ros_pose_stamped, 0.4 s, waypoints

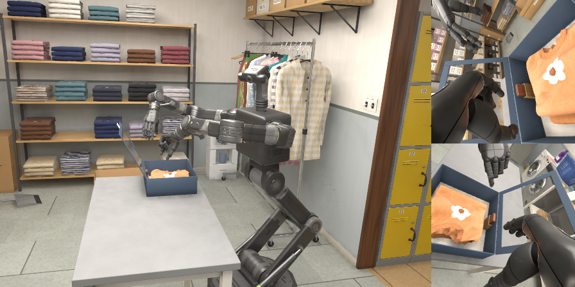R 480 -354 232, 0 1 -100, 50 87 0, 96, tips 15 -12 123, 21 105 124, 4 106 126, -13 106 121, -28 104 103. L 495 -101 190, 48 0 -88, -13 99 -7, 36, tips 15 -12 124, 15 -81 125, 6 -43 74, -10 -40 66, -22 -39 59. Base. Camera 998 1548 713, -41 -87 -26, -91 42 4
right_pose: {position: {x: 0.4803, y: -0.3545, z: 0.2318}, orientation: {x: -0.257, y: -0.966, z: -0.003, w: 0.002}}
right_gripper: {position: 0.0960}
right_thumb: {thumb_x: 0.0148, thumb_y: -0.0124, thumb_z: 0.1229}
right_index: {index_x: 0.0207, index_y: 0.1055, index_z: 0.1243}
right_middle: {middle_x: 0.0037, middle_y: 0.1061, middle_z: 0.1256}
right_ring: {ring_x: -0.0128, ring_y: 0.1064, ring_z: 0.1214}
right_little: {little_x: -0.0279, little_y: 0.1037, little_z: 0.1026}
left_pose: {position: {x: 0.4951, y: -0.1010, z: 0.1905}, orientation: {x: -0.070, y: 0.967, z: -0.018, w: 0.246}}
left_gripper: {position: 0.0356}
left_thumb: {thumb_x: 0.0152, thumb_y: -0.0117, thumb_z: 0.1241}
left_index: {index_x: 0.0150, index_y: -0.0812, index_z: 0.1252}
left_middle: {middle_x: 0.0062, middle_y: -0.0434, middle_z: 0.0742}
left_ring: {ring_x: -0.0100, ring_y: -0.0403, ring_z: 0.0656}
left_little: {little_x: -0.0217, little_y: -0.0387, little_z: 0.0594}
base: {forward: 0.0000, left: 0.0000, turn_left: 0.000}

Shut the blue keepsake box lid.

right_pose: {position: {x: 0.4803, y: -0.3544, z: 0.2319}, orientation: {x: -0.257, y: -0.966, z: -0.003, w: 0.002}}
right_thumb: {thumb_x: 0.0147, thumb_y: -0.0118, thumb_z: 0.1227}
right_index: {index_x: 0.0206, index_y: 0.1057, index_z: 0.1245}
right_middle: {middle_x: 0.0036, middle_y: 0.1061, middle_z: 0.1256}
right_ring: {ring_x: -0.0127, ring_y: 0.1066, ring_z: 0.1213}
right_little: {little_x: -0.0280, little_y: 0.1046, little_z: 0.1024}
left_pose: {position: {x: 0.4828, y: 0.0186, z: 0.2008}, orientation: {x: -0.212, y: 0.976, z: -0.020, w: 0.038}}
left_gripper: {position: 0.0358}
left_thumb: {thumb_x: 0.0145, thumb_y: -0.0115, thumb_z: 0.1241}
left_index: {index_x: 0.0150, index_y: -0.0814, index_z: 0.1252}
left_middle: {middle_x: 0.0062, middle_y: -0.0435, middle_z: 0.0743}
left_ring: {ring_x: -0.0100, ring_y: -0.0405, ring_z: 0.0652}
left_little: {little_x: -0.0215, little_y: -0.0387, little_z: 0.0595}
base: {forward: 0.0000, left: 0.0001, turn_left: 0.000}
